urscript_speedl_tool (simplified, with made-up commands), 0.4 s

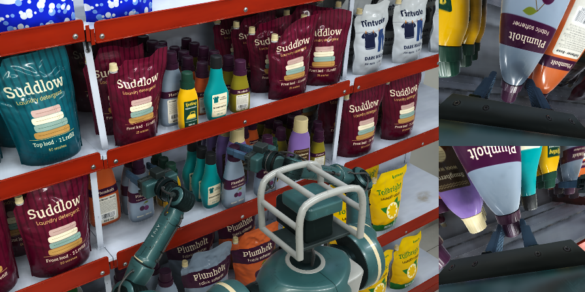R 50 874 1622, -81 0 59, -59 -1 -81, 33. L -238 907 1542, -65 0 76, -76 0 -65, 64. Base. Camera 2121, 0 47 88, 100 0 0

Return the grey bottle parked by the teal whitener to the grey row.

right: speedl(in_tool([-0.048, 0.002, -0.002, 0.00, 0.00, 0.00]), a=5)
right: rq_move(255)
left: speedl(in_tool([-0.005, 0.015, -0.063, 0.00, 0.00, 0.00]), a=5)
left: rq_move(107)
set_base([0.000, 0.000, 0.000])
